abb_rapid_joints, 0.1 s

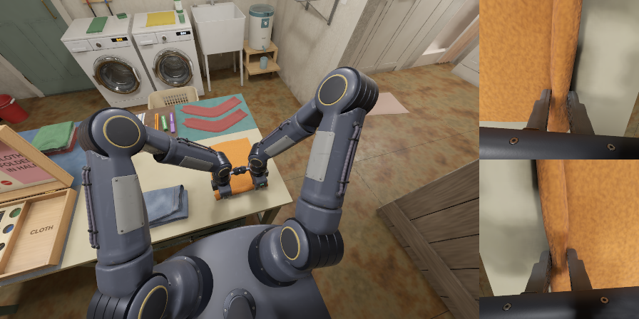R joints 9 41 10 124 -58 32 -36, 352 -188 840, -6 0 -100, 100 0 -6, 21. L joints -23 60 16 106 -48 41 -13, 352 -43 840, -5 0 -100, -100 0 5, 21. Torso joints 554. Base. Head -16 56. Camera 42 -21 1556, 54 -16 -83, -28 -96 0
T_ROB_R: MoveAbsJ [8.7,41.1,10.2,124.0,-58.3,32.3,-35.8], vmax, fine, tool0;
T_ROB_R: g_MoveTo 20.5;
T_ROB_L: MoveAbsJ [-22.5,59.8,16.1,106.3,-48.4,40.6,-12.7], vmax, fine, tool0;
T_ROB_L: g_MoveTo 21.0;
Set_torso [554.0];
Set_base [0.0,0.0,0.0];
Set_head [-16.2,55.6];

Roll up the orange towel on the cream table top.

T_ROB_R: MoveAbsJ [8.0,40.5,9.3,124.7,-60.0,30.7,-34.2], vmax, fine, tool0;
T_ROB_R: g_MoveTo 35.5;
T_ROB_L: MoveAbsJ [-23.3,59.3,15.2,106.9,-49.6,39.1,-11.5], vmax, fine, tool0;
T_ROB_L: g_MoveTo 36.0;
Set_base [0.0,0.2,0.0];
